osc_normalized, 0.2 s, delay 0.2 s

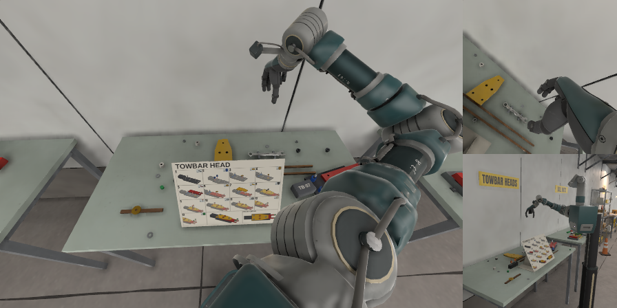R 383 -533 444, -4 -2 -100, 81 -58 -2, 64, tips 15 7 124, 23 87 125, 6 87 125, -10 40 66, -22 39 60. Base. Head -45 50. Camera 105 -62 753, 45 -45 -77, -71 -70 0

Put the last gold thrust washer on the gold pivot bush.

[0.226, 0.119, 0.154, 0.004, -0.003, 0.001, -0.36, 0.000, 0.000, 0.000, 0.000, 0.000, 0.000, 0.000, 0.000, 0.000, 0.000, 0.000, 0.000, 0.000, 0.000, 0.000, 0.000, 0.000, 0.000, 0.000, 0.000]
